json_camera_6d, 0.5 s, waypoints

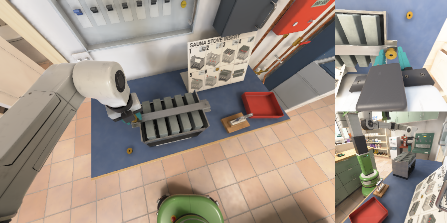R -134 26 439, -1 41 91, -90 39 -18, 37. Camera 651, 0 -41 -91
{"arm": {"position": [-0.134, 0.026, 0.439], "rotation": [0.432, 0.824, -0.367, -0.902, 0.393, -0.182], "gripper": 0.037}}

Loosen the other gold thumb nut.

{"arm": {"position": [-0.134, 0.026, 0.439], "rotation": [0.342, 0.858, -0.383, -0.940, 0.310, -0.144], "gripper": 0.019}}
